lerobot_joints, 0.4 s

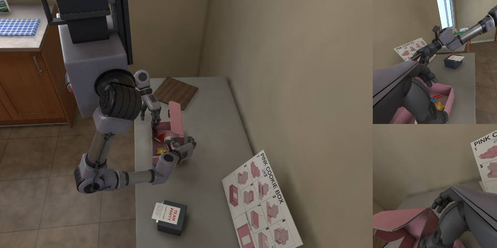R joints -32 6 100 -96 34 162, 323 -88 199, 17 87 -46, 97 -22 -5, 63, tips 16 2 124, 24 80 126, 5 80 125, -11 40 65, -27 37 59. L joints -29 11 115 -119 80 122, 195 71 204, -26 -32 -91, -46 87 -17, 65, tips 15 -6 124, 24 -87 125, 5 -87 125, -11 -40 66, -27 -38 59. Torso joints 629. Base. Camera -28 -800 1252, 29 58 -76, 93 -36 8
{"right_j1.pos": -31.6, "right_j2.pos": 5.5, "right_j3.pos": 100.4, "right_j4.pos": -96.0, "right_j5.pos": 34.1, "right_j6.pos": 161.7, "right_grip.pos": 66, "right_thumb_x.pos": 15.8, "right_thumb_y.pos": 2.1, "right_thumb_z.pos": 124.0, "right_index_x.pos": 23.5, "right_index_y.pos": 80.3, "right_index_z.pos": 125.6, "right_middle_x.pos": 5.0, "right_middle_y.pos": 79.8, "right_middle_z.pos": 125.1, "right_ring_x.pos": -11.3, "right_ring_y.pos": 40.3, "right_ring_z.pos": 65.5, "right_little_x.pos": -27.0, "right_little_y.pos": 37.4, "right_little_z.pos": 59.1, "left_j1.pos": -28.5, "left_j2.pos": 10.9, "left_j3.pos": 115.0, "left_j4.pos": -118.9, "left_j5.pos": 80.2, "left_j6.pos": 121.9, "left_grip.pos": 68, "left_thumb_x.pos": 14.7, "left_thumb_y.pos": -6.4, "left_thumb_z.pos": 124.2, "left_index_x.pos": 24.1, "left_index_y.pos": -86.8, "left_index_z.pos": 125.4, "left_middle_x.pos": 5.0, "left_middle_y.pos": -86.6, "left_middle_z.pos": 125.3, "left_ring_x.pos": -11.3, "left_ring_y.pos": -40.2, "left_ring_z.pos": 65.9, "left_little_x.pos": -27.0, "left_little_y.pos": -37.5, "left_little_z.pos": 59.3, "t1.pos": 628.5, "forward.pos": 0.0, "left.pos": 0.0, "turn_left.pos": 0.0}

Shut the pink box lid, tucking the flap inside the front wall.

{"right_j1.pos": -33.7, "right_j2.pos": 13.4, "right_j3.pos": 101.2, "right_j4.pos": -86.4, "right_j5.pos": 33.1, "right_j6.pos": 158.7, "right_grip.pos": 87, "right_thumb_x.pos": 14.8, "right_thumb_y.pos": -5.9, "right_thumb_z.pos": 124.0, "right_index_x.pos": 24.8, "right_index_y.pos": 92.4, "right_index_z.pos": 125.5, "right_middle_x.pos": 5.0, "right_middle_y.pos": 92.7, "right_middle_z.pos": 125.1, "right_ring_x.pos": -11.5, "right_ring_y.pos": 40.3, "right_ring_z.pos": 65.7, "right_little_x.pos": -27.4, "right_little_y.pos": 37.2, "right_little_z.pos": 58.4, "left_j1.pos": -28.1, "left_j2.pos": 12.8, "left_j3.pos": 117.5, "left_j4.pos": -117.9, "left_j5.pos": 82.0, "left_j6.pos": 128.7, "left_grip.pos": 68, "left_thumb_x.pos": 14.5, "left_thumb_y.pos": -5.9, "left_thumb_z.pos": 124.0, "left_index_x.pos": 24.2, "left_index_y.pos": -86.9, "left_index_z.pos": 125.4, "left_middle_x.pos": 5.0, "left_middle_y.pos": -86.7, "left_middle_z.pos": 125.2, "left_ring_x.pos": -11.7, "left_ring_y.pos": -40.0, "left_ring_z.pos": 65.3, "left_little_x.pos": -27.3, "left_little_y.pos": -37.4, "left_little_z.pos": 59.3, "t1.pos": 628.5, "forward.pos": -0.1, "left.pos": 0.1, "turn_left.pos": 0.0}
